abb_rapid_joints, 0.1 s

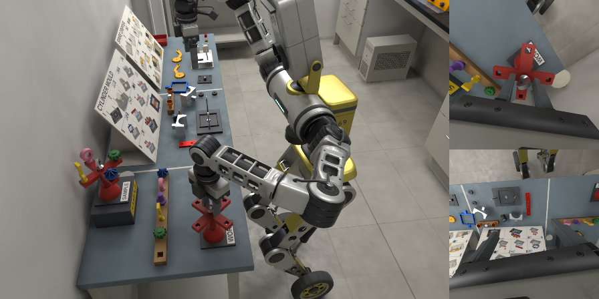R joints 161 30 -126 84 -34 105 -138, 360 -181 362, 0 0 -100, 0 100 0, 110. L joints 117 58 -102 105 -74 97 -104, 417 268 139, 1 1 -100, -48 88 0, 36. Torso joints 337. Base. Camera 511 887 915, -17 -72 -67, -96 26 -4
T_ROB_R: MoveAbsJ [160.7,29.6,-126.4,83.9,-34.3,105.4,-138.1], vmax, fine, tool0;
T_ROB_R: g_MoveTo 110.0;
T_ROB_L: MoveAbsJ [117.2,57.6,-102.1,105.5,-73.7,96.9,-103.8], vmax, fine, tool0;
T_ROB_L: g_MoveTo 35.8;
Set_torso [336.7];
Set_base [0.0,0.0,0.0];

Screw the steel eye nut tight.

T_ROB_R: MoveAbsJ [160.7,29.7,-126.4,84.1,-34.3,105.3,-138.1], vmax, fine, tool0;
T_ROB_L: MoveAbsJ [119.5,57.6,-104.9,105.7,-72.8,95.4,-74.2], vmax, fine, tool0;
